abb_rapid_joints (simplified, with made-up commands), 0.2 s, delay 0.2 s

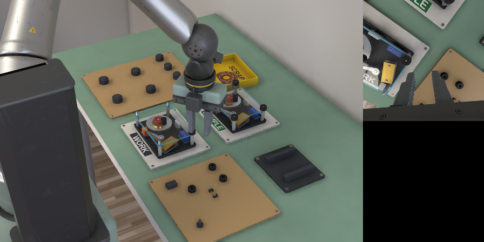R joints 29 45 -64 127 59 48 97, 99 -394 885, -1 0 -100, -77 -64 0, 27. Torso joints 529. Base. Camera -770 95 1657, 71 -36 -60, -46 -89 -2
MoveAbsJ [29.4,45.3,-64.1,126.6,58.9,47.9,97.3], v10, fine, tool0;
g_MoveTo 26.9;
Set_torso [528.8];
Set_base [0.0,0.0,0.0];

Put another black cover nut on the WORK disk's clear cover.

MoveAbsJ [44.9,39.3,-52.3,127.4,52.4,39.0,44.3], v400, fine, tool0;
